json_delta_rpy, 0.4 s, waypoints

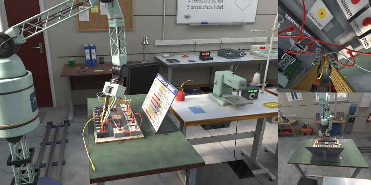R 559 -104 894, -37 -31 -87, 64 -77 0, 9. Base. Camera 489 -1459 1556, 20 92 -34, 98 -21 0

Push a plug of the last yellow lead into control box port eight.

{"arm": {"position": {"x": 0.1, "y": 0.1, "z": -3.6}, "rotation": {"roll": 0.0, "pitch": 0.0, "yaw": 0.1}, "grip": 0.00}, "base": {"forward": -0.1, "left": 0.0, "turn_left": 0.0}}
